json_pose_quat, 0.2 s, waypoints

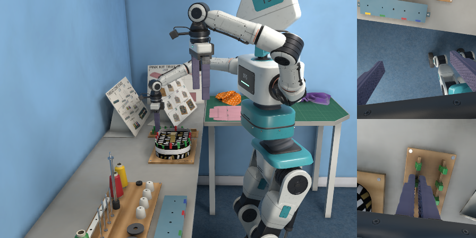R 509 -433 44, 0 0 -100, -27 -96 0, 7. L 430 330 463, 0 0 -100, 0 -100 0, 128. Base. Camera 705 1496 790, -15 -93 -34, -98 18 -4
{"right": {"position": [0.509, -0.433, 0.044], "rotation": [0.001, -0.990, 0.139, 0.000], "gripper": 0.007}, "left": {"position": [0.430, 0.330, 0.463], "rotation": [0.001, 1.000, 0.000, 0.000], "gripper": 0.128}, "base": [0.000, 0.000, 0.000]}

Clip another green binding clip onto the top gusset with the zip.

{"right": {"position": [0.509, -0.432, 0.055], "rotation": [0.000, -0.991, 0.137, 0.003], "gripper": 0.000}, "left": {"position": [0.430, 0.329, 0.463]}}
